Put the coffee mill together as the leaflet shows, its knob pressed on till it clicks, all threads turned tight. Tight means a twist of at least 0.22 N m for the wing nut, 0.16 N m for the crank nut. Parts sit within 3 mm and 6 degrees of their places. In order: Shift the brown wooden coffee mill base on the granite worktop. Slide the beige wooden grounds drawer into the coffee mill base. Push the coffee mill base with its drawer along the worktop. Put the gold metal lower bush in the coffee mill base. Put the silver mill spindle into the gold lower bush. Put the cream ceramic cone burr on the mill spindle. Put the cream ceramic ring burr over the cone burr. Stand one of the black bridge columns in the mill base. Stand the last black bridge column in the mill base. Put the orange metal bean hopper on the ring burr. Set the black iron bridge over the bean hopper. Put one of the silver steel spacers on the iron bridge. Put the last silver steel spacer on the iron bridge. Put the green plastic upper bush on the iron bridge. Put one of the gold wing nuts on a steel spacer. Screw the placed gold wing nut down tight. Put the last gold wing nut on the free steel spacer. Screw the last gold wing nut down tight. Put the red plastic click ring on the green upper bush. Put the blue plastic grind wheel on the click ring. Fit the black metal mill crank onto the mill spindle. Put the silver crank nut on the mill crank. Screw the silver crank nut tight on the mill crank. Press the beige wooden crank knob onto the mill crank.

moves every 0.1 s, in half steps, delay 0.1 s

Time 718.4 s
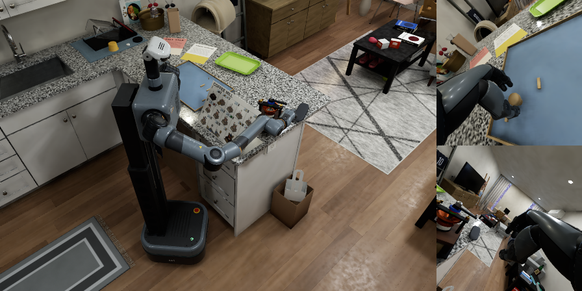C546 R585803590535582546549442565040t517518624i526575625m506575625r487540566e486777498 L392861793500600501468501405049t517486624i527420625m506420625r487459567e389798683

L500514500
hold
hold
Lt500497500i500503500m500503500
L500500500t500495500i500505500m500506500
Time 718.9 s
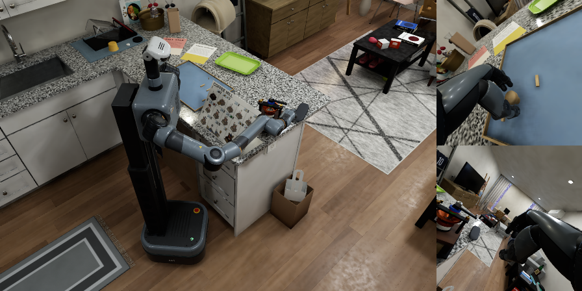C546 R585803590535582546549442565040t517518624i526575625m506575625r487540566e486777498 L392864793500600501468501405049t517486624i527420625m506420625r487459567e391798684

Lt500495500i499505500
Lt500496500i499506500m500506500
Lt500496500i499506500m500506500
Lt500496500i499506500m500506500
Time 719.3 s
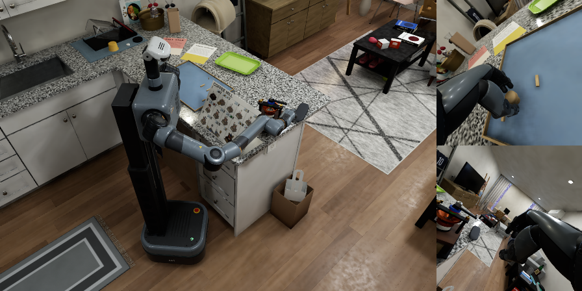C546 R585803590535582546549442565040t517518624i526575625m506575625r487540566e486777498 L392864793500600501468501405038t517481624i526426625m506426625r487459567e391798684

Lt500496500i499506500m500506500
Lt500496500i499506500m500506500
Lt500496500i499506500m500506500
Lt500500499m500503500
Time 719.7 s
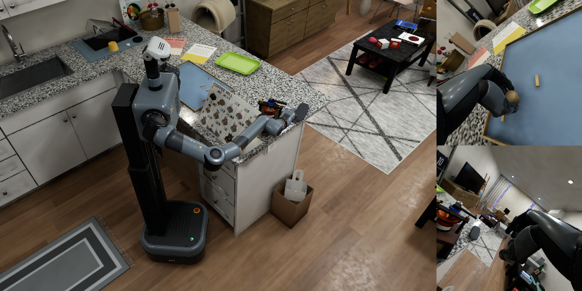C546 R585803590535582546549442565040t517518624i526575625m506575625r487540566e486777498 L392864793500600501468501405027t517477624i525434625m506434625r487459567e391798684

Lt501494499i500503499m500503499r500500499
Lt501487497i500505498m500504497r500500497
Lt502481496i500507498m500506497
Lt501483496i499507498r500500497
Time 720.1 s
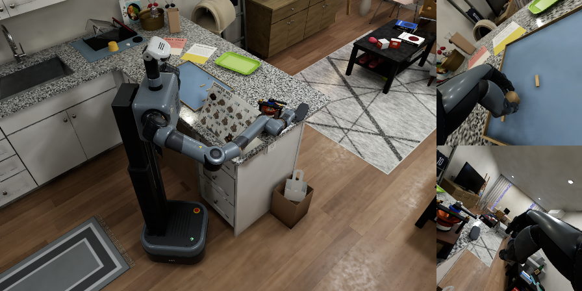C546 R585803590535582546549442565040t517518624i526575625m506575625r487540566e486777498 L392864793500600501468501405024t517477623i525436625m506436625r487459566e391798684

Lt501483496i499509497m500508497r500500497
Lr500500497
Lt502484496r500500497
L500496500
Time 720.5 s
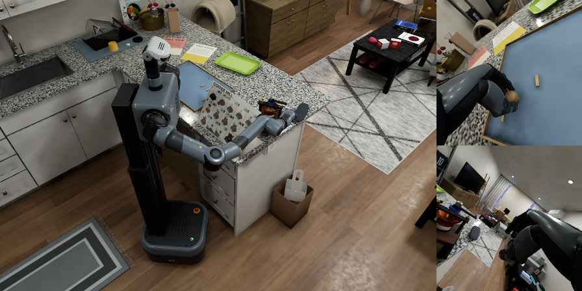C546 R585803590535582546549442565040t517518624i526575625m506575625r487540566e486777498 L392864793500600501468501405023t516475623i525436625m506436625r487459562e391798684

L500484500r500499497
L501466498
L507448495
L518434491500502500500r500499498
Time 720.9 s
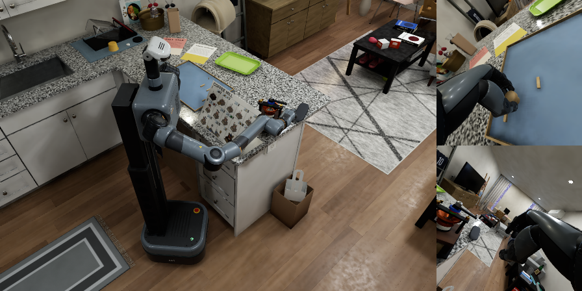C546 R585803590535582546549442565040t517518624i526575625m506575625r487540566e486777498 L392860793500600501468501405023t516475623i525436625m506436625r487458558e389798683

L538424485498504499500
L557422477498504499500
L571428470500506500500
L579436466500508500500
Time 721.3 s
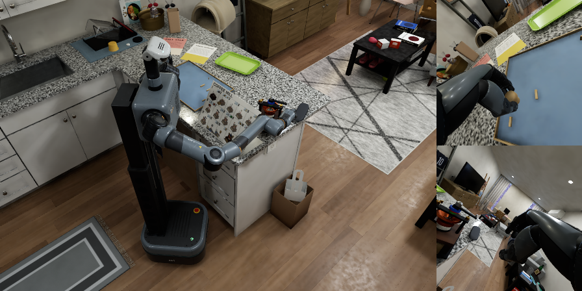C546 R585803590535582546549442565040t517518624i526575625m506575625r487540566e486777498 L400844790500600501466501406023t516475623i525436625m506436625r486457557e384798678

L585444465498508499500
L587450462498508499500
L590454459498508499500
L590458459498508499500
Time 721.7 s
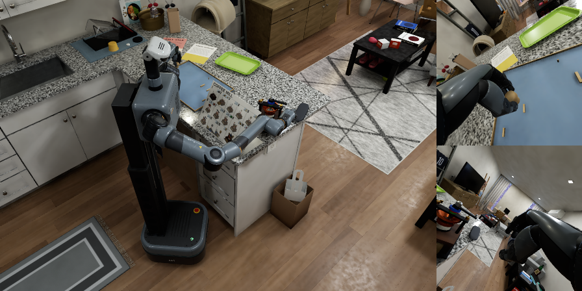C546 R585803590535582546549442565040t517518624i526575625m506575625r487540566e486777498 L418831782500600501461501408023t516475623i525436625m506436625r486457556e382799675

L591462458498508499500
L592464456500508500500
L592466453500508500500
L592466453498506499500
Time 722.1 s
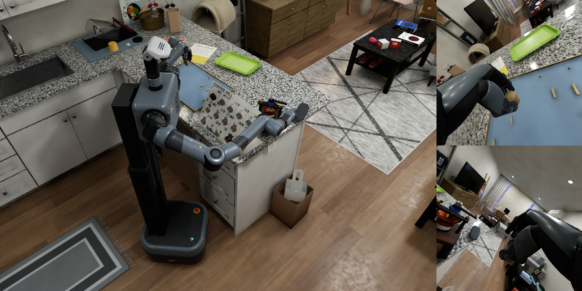C546 R585803590535582546549442565040t517518624i526575625m506575625r487540566e486777498 L439823772500600501455501411023t516475623i525436625m506436625r486457556e384801676

L590468452498506499500
L589472451499508502500e519496521
L590472449500508500500
L590474449498506499500
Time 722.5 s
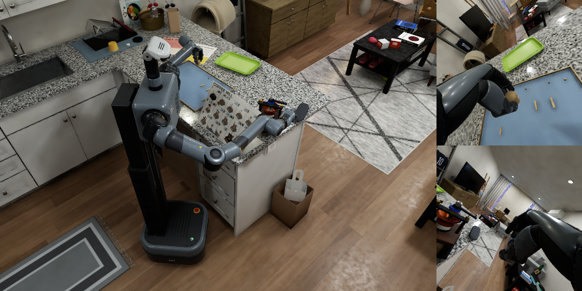C546 R585803590535582546549442565040t517518624i526575625m506575625r487540566e486777498 L459816761500600501451501413023t516475623i525436625m506436625r486457556e388801679

L590476446498506499500
L588476445500508500500
L588476445500508500500
L589478444498506499500
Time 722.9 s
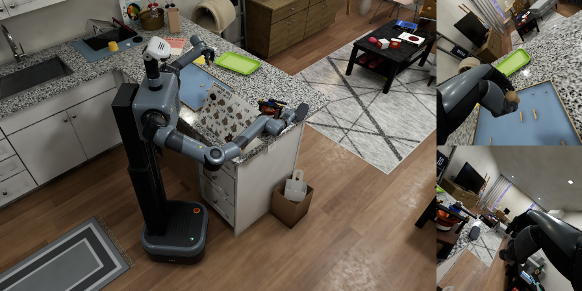C546 R585803590535582546549442565040t517518624i526575625m506575625r487540566e486777498 L479811749501600501446501416023t516475623i525436625m506436625r486457556e396801685

L588480442498506499500e546490529
L586480441500508500500
L585482440500508500500
L586482438498506499500
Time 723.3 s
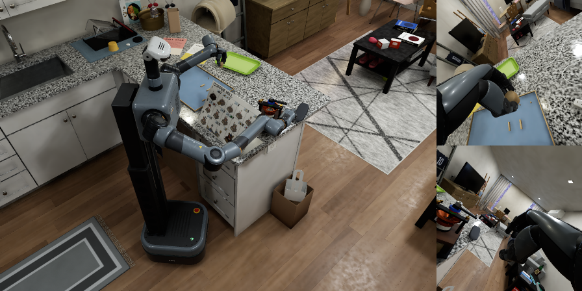C546 R585803590535582546549442565040t517518624i526575625m506575625r487540566e486777498 L498806737500600500442501419023t516475623i525436625m506436625r486457556e407799691

L586484438498506499500
L586484435500508500500
L583486436500508500500e565478519
L583486436500506497500e567476516
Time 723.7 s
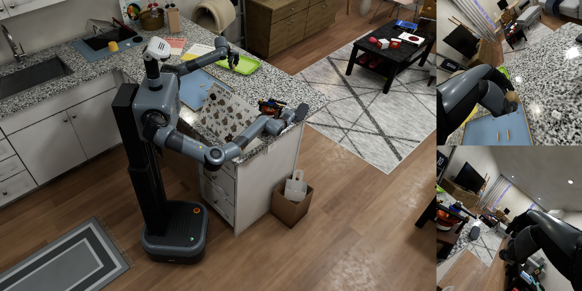C546 R585803590535582546549442565040t517518624i526575625m506575625r487540566e486777498 L517803722500600500438500422023t516475623i525436625m506436625r486457556e421797696

L582486433500506497500
L581488432498508499500
L581490432498508499500
L581492432500508497500
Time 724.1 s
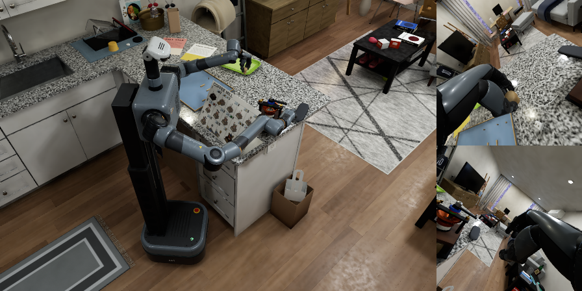C546 R585803590535582546549442565040t517518624i526575625m506575625r487540566e486777498 L536800708500600500434500425023t516475623i525436625m506436625r486457556e437791699

L581492429500508497500
L579494428498508499500
L578496426498508499500
L579498425498508499500
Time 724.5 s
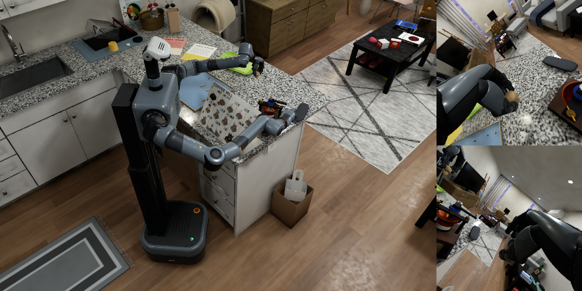C546 R585803590535582546549442565040t517518624i526575625m506575625r487540566e486777498 L553799692500600500430500429023t516475623i525436625m506436625r486457556e455787696

L577500424500508497500
L576502422500508497500
L574504421498508499500
L574508421498508499500
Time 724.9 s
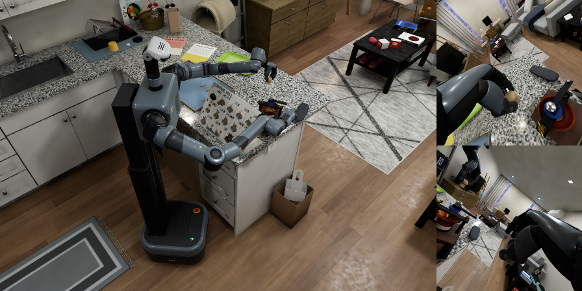C546 R585803590535582546549442565040t517518624i526575625m506575625r487540566e486777498 L570799676501600500426501432023t516475623i525436625m506436625r486457556e472786687

L573514423500510497500
L566520425501510498500
L554526436500508500500
L541528453498508499500
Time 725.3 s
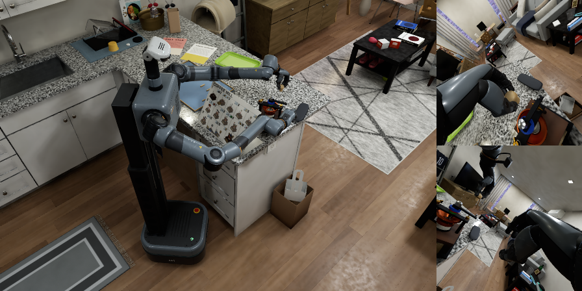C546 R585803590535582546549442565040t517518624i526575625m506575625r487540566e486777498 L586801659501600500422501437023t516475623i525436625m506436625r486457556e486784673

L524528470
L510526485
L502516494
hold
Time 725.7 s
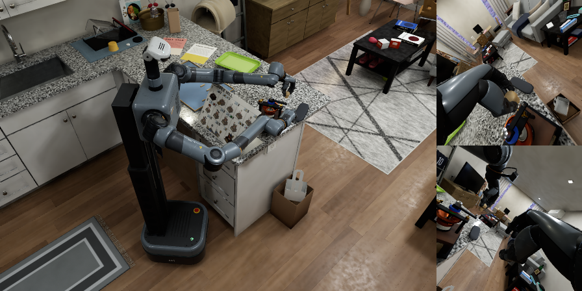C546 R585803590535582546549442565040t517518624i526575625m506575625r487540566e486777497 L593807652501600500420501440023t516475623i525436625m506436625r486457556e490784667

hold
hold
L501502498502500501500t503483496
L501502498502500504500
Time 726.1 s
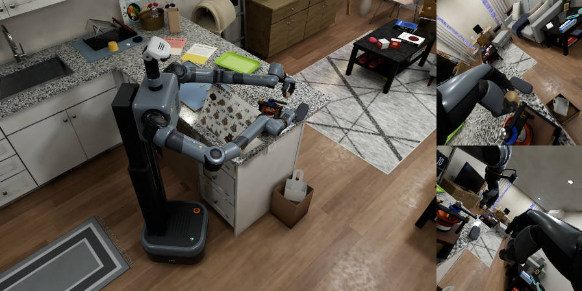C546 R585803590535582546549442565040t517518624i526575625m506575625r487540566e486777498 L593808652501600500420501440023t516475623i525436625m506436625r486457556e490785667

L501502498501500506500
hold
L500500497502500504500
L500502497502500504500
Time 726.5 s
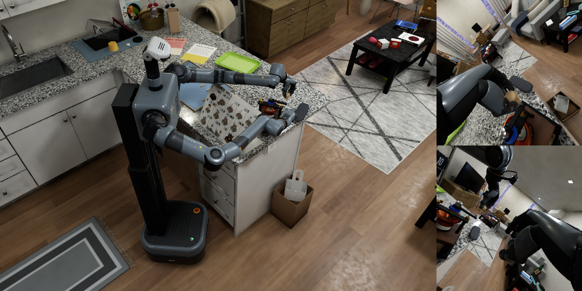C546 R585803590535582546549442565040t517518624i526575625m506575625r487540566e486777498 L593808652498600500420499440023t517475624i525436625m506436624r486457556e491784666

L501502498502500504500
L501504498502500504500
L501512498500500503500
L498522499
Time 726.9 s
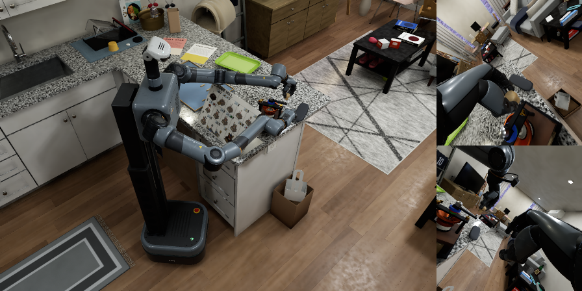C546 R585803590535582546549442565040t517518624i526575625m506575625r487540566e486777498 L593809651495600502420497440023t517475624i525436625m506436624r486457556e492783664

L497522500e495504506
L497514500
L499508502
L500508500
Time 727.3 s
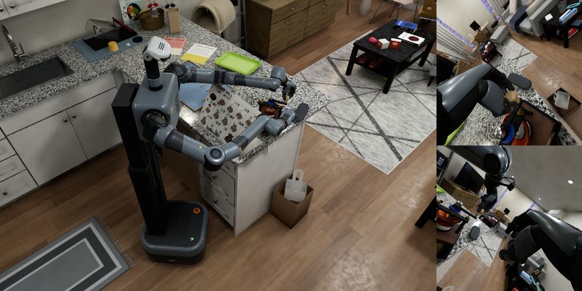C546 R585803590535582546549442565040t517518624i526575625m506575625r487540566e486777498 L593813651494600502420496440023t517475624i525436625m506436624r486457556e491784665

L500508500
L500506500
L500504500
hold
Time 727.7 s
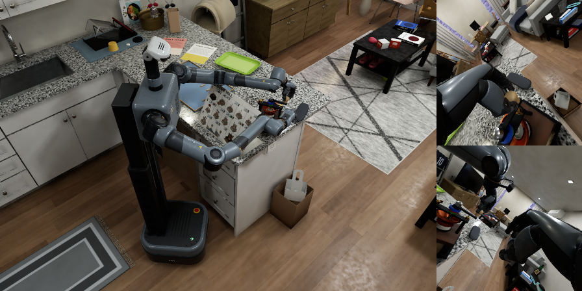C546 R585803590535582546549442565040t517518624i526575625m506575625r487540566e486777498 L593815651494600502420497440023t517475624i525436625m506436624r486457556e491785665

hold
L498500499
hold
hold
hold
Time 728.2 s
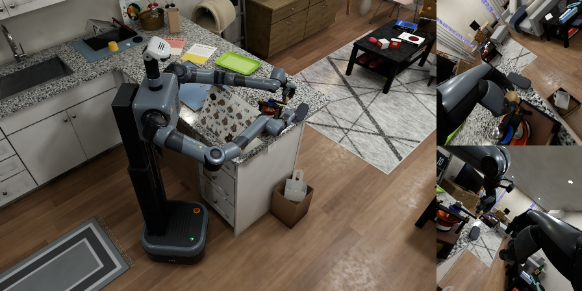C546 R585803590535582546549442565040t517518624i526575625m506575625r487540566e486777498 L593815651494600502420497440023t517475624i525436625m506436624r486457556e491785665

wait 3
Lt501483496i499508498m500507498
hold
hold
L500502500
L499506502
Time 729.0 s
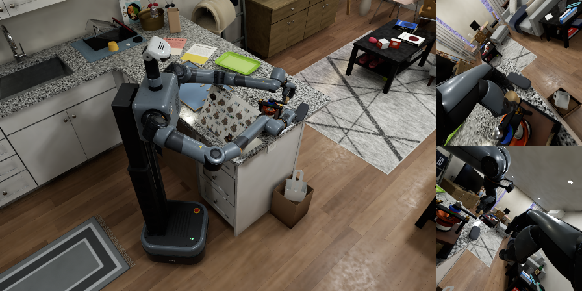C546 R585803590535582546549442565040t517518624i526575625m506575625r487540566e486777498 L593815651494600502420497440023t517475623i525436625m506436625r486457556e491785665

L497508500
L498506499
hold
hold
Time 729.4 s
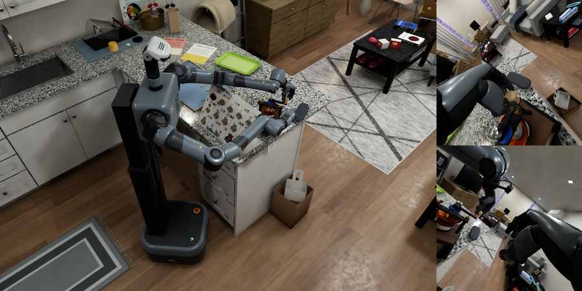C546 R585803590535582546549442565040t517518624i526575625m506575625r487540566e486777498 L592817651495600502420497440023t517475623i525436625m506435625r486457556e491786665

L500500500
hold
Lt502480495i499511497m500510496
Lt503469489i499516494m500515493r500500501
Lt504465486i499519493m500517492
L500504500t505464485i498520493m500519492
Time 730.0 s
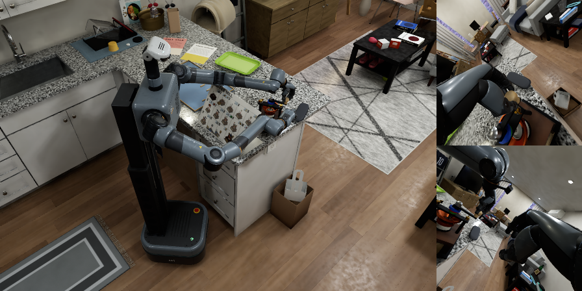C546 R585803590535582546549442565040t517518624i526575625m506575625r487540566e486777498 L592817651494600502420497440022t516474623i525436625m506436625r486457557e491785665

L498510499r500500499
L498512499
L499516502
L499520502
